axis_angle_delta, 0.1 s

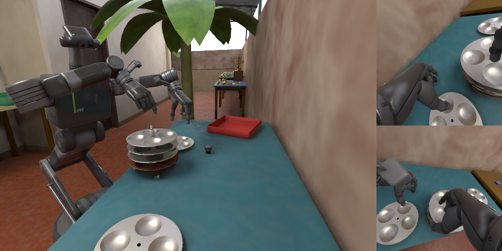R 517 58 223, 4 35 -94, 99 -12 -1, 36, tips 15 12 124, 15 82 125, 6 43 75, -10 40 66, -21 39 59. L 584 180 159, -1 -20 -98, -100 5 0, 56, tips 15 2 124, 15 -95 126, 6 -44 74, -10 -41 66, -21 -39 59. Base. Camera 1149 -514 407, -57 76 -30, 81 59 -3

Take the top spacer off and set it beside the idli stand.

right position: 3.3 -4.4 -0.2; rotation: 0.55 -0.04 0.84 3.7; gripper: 3.1; thumb: 0.0 0.3 0.0; index: 0.0 -0.5 0.0; middle: 0.0 0.0 -0.1; ring: 0.0 0.0 0.0; little: 0.0 0.0 0.0
left position: 0.6 -2.3 1.9; rotation: -0.06 0.02 1.00 2.4; gripper: 5.6; thumb: 0.0 -0.1 0.0; index: 0.0 0.0 0.0; middle: 0.0 0.0 0.0; ring: 0.0 0.0 0.0; little: 0.0 0.1 -0.1
base: 0.0 0.0 0.0
